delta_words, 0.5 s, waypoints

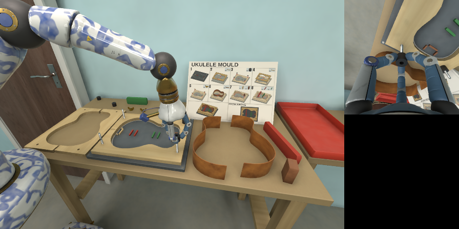R 1 361 452, 12 99 2, 20 -4 98, 19, tips 0 -18 146, 16 9 146, -15 8 146. Base. Camera 463, -2 51 86, 100 4 0

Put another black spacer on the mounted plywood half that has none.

R down 10 tipaway 0 close 15t501513494i486490492m513491493 B500500500
